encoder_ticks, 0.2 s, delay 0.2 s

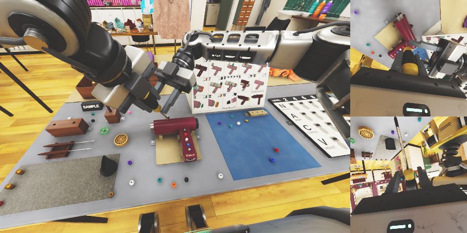R joints 98 28 -99 84 -26 79 91, 376 4 231, -59 59 -55, -71 -71 0, 45. L joints 124 35 -101 128 -84 60 140, 360 19 258, 34 -35 -87, 62 -62 49, 29. Torso joints 384. Base. Head -8 47. Camera 119 -11 455, 68 -9 -73, -13 -99 0
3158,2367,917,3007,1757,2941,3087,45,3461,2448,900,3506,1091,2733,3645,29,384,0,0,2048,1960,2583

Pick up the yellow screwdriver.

3164,2369,921,2987,1762,2966,3083,45,3461,2448,900,3506,1091,2733,3645,20,385,0,0,2048,1959,2583
